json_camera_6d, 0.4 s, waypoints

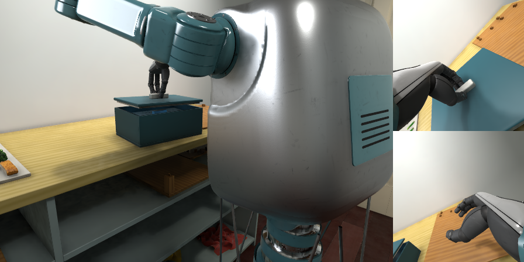R 210 -252 1143, -89 45 -8, -22 -26 94, 48, tips 15 15 124, 24 79 125, 6 78 125. L -135 -134 904, -5 96 29, 65 25 -72, 11, tips 15 -33 124, 23 -59 125, 6 -60 125. Base. Camera 1068, 2 -96 -27
{"right": {"position": [0.210, -0.252, 1.143], "rotation": [-0.403, -0.851, -0.336, -0.223, -0.264, 0.938], "gripper": 0.048, "thumb": [0.015, 0.015, 0.124], "index": [0.024, 0.079, 0.125], "middle": [0.006, 0.078, 0.125]}, "left": {"position": [-0.135, -0.134, 0.904], "rotation": [0.758, -0.150, 0.635, 0.650, 0.251, -0.717], "gripper": 0.011, "thumb": [0.015, -0.033, 0.124], "index": [0.023, -0.059, 0.125], "middle": [0.006, -0.060, 0.125]}, "base": [0.000, 0.000, 0.000]}

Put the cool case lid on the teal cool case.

{"right": {"position": [0.210, -0.252, 1.143], "rotation": [-0.403, -0.851, -0.336, -0.223, -0.264, 0.938], "gripper": 0.048, "thumb": [0.016, 0.014, 0.124], "index": [0.024, 0.079, 0.125], "middle": [0.006, 0.079, 0.125]}, "left": {"position": [-0.136, -0.123, 0.907], "rotation": [0.758, -0.141, 0.637, 0.652, 0.210, -0.729], "gripper": 0.000, "thumb": [0.018, -0.055, 0.115], "index": [0.021, -0.046, 0.120], "middle": [0.005, -0.051, 0.121]}, "base": [0.000, 0.000, 0.000]}
